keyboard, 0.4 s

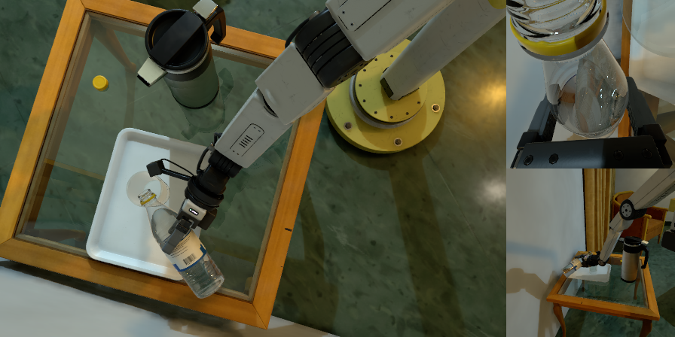R -144 953 -23, -55 37 -75, 3 90 42, 62. Camera 1543, 0 99 11, 100 0 0

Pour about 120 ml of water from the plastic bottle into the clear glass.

> d1 r19 s2 k10 l7 x10
